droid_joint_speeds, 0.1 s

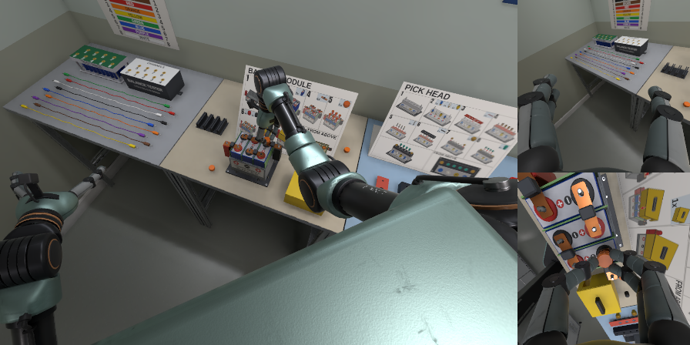R joints 34 3 70 2 -104 60, 587 -257 164, 0 0 -100, 49 -87 -1, 14, tips 0 -16 145, 12 16 146, -12 14 146. L joints -13 17 136 0 -55 92, 530 283 349, 93 4 -37, -5 -97 -25, 126, tips 0 75 145, 12 -74 147, -12 -74 147. Torso joints 935. Base. Camera 115 -26 801, 47 -20 -86, -39 -92 0

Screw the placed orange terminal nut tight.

[0.03, 0.04, -0.06, 0.13, 0.01, 2.19, 1.00, 0.000, 0.000, 0.000, 0.000, 0.000, 0.000, 0.000, 0.000, 0.000, 0.01, -0.02, 0.00, 0.00, -0.01, -0.02, 0.00, 0.000, 0.000, 0.000, 0.000, 0.000, 0.000, 0.000, 0.000, 0.000, 0.000, 0.000, 0.000, 0.00]
